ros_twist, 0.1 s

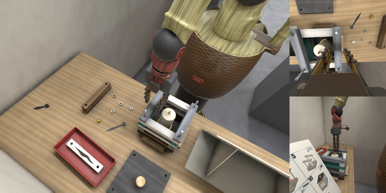R 493 -72 145, -1 0 -100, 10 -99 0, 44. Base. Camera 813 66 695, -48 -27 -83, -60 80 8

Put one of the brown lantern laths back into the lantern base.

twist: {linear: {x: 0.001, y: -0.001, z: 0.080}, angular: {x: 0.00, y: 0.00, z: 0.00}}
gripper: {position: 0.044}
cmd_vel: {linear: {x: 0.000, y: 0.000}, angular: {z: 0.00}}
